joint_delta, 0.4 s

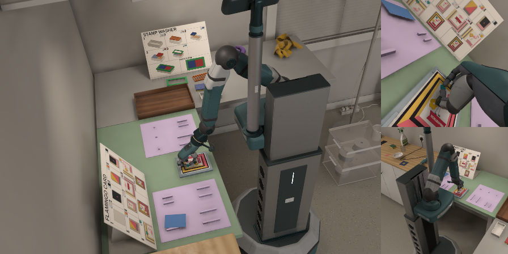R joints -94 41 127 -26 0, 13 475 12, 0 2 -100, -7 100 2, 4, tips 17 32 106, 18 58 108, 7 44 69. Torso joints 670. Base. Camera -1207 618 1360, 74 -11 -67, -22 -97 -9

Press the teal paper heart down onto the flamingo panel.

R503494507500545499t500501499i500498499m500500500 B500500500
